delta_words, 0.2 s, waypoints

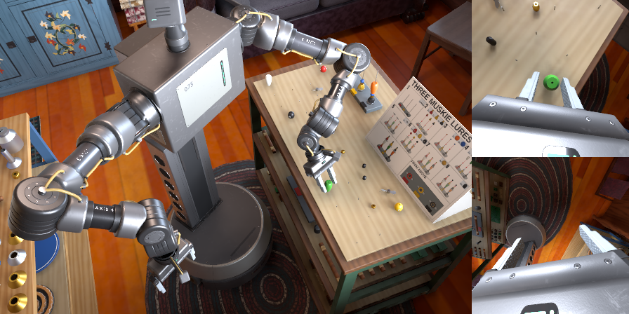R -266 1114 448, 0 100 0, -64 0 -77, 110. L 217 1305 833, 33 86 -39, -76 0 -65, 44. Base. Camera 1355, -7 80 60, 100 9 0

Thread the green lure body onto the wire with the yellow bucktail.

R right 0 L right 0 tipaway 0
